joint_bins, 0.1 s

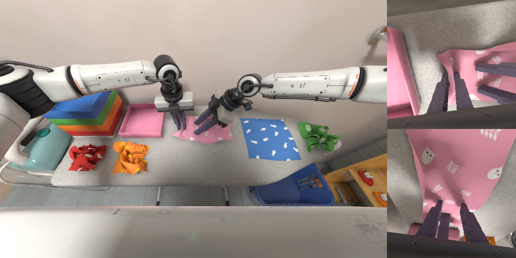R joints 92 35 -111 97 -67 41 -43, 465 -17 899, 0 57 -82, -100 0 -1, 40. L joints 84 23 -93 90 -94 80 -113, 474 51 893, 0 -9 -100, 0 -100 9, 13. Torso joints 387. Base. Head 0 55. Camera 142 0 1345, 57 0 -82, 0 -100 0

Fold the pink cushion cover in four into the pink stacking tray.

128 128 128 128 128 128 128 80 127 129 129 129 128 127 129 26 128 128 128 128 128 128
